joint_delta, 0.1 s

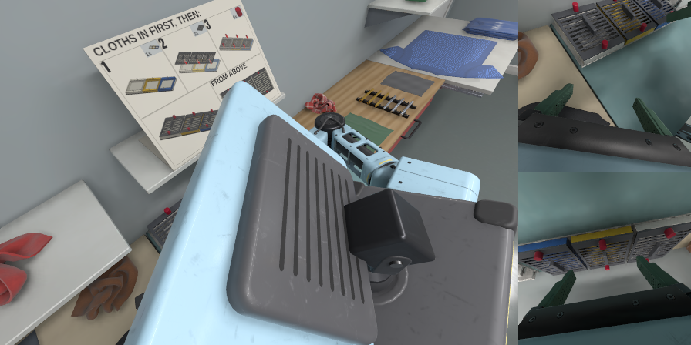R joints 105 38 -88 134 42 -98 -85, 466 -131 161, 66 -4 -75, 5 100 -1, 110. L joints 93 77 -76 136 77 -48 8, 426 213 154, 40 -53 -75, -79 -61 1, 108. Torso joints 434. Base. Camera 130 160 821, 44 -48 -76, -80 -59 -9

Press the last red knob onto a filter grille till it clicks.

R501499501505501495503501 L500504501506498501503500 B495500500
